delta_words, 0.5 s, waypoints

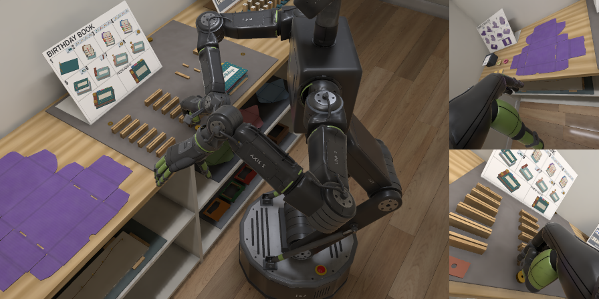R -146 1122 1195, -15 98 16, -65 -22 73, 0, tips 21 44 80, 17 48 125, 6 44 74, -10 40 66, -23 38 60. L -116 892 755, 0 100 1, 100 0 -1, 96, tips 15 12 123, 21 -106 124, 4 -106 125, -13 -107 122, -28 -104 102. Base. Camera 1990, -1 73 69, 100 2 0

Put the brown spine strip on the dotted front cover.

R left 23 down 18 near 70 tipaway 4 ccw 6 tipleft 4t500500500i500499500m500500501r500500500l501500501 L right 0 B500500500
